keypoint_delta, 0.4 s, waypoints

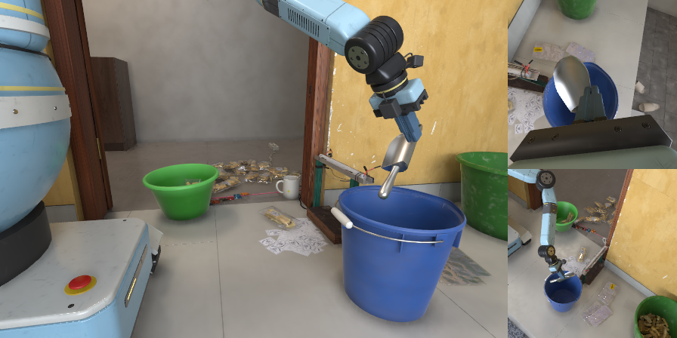R 362 94 615, 57 81 14, 53 -23 -82, 1. Camera 534, 0 28 96, 100 0 0

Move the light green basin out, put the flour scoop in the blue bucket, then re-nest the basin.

R499641505502501495497503502
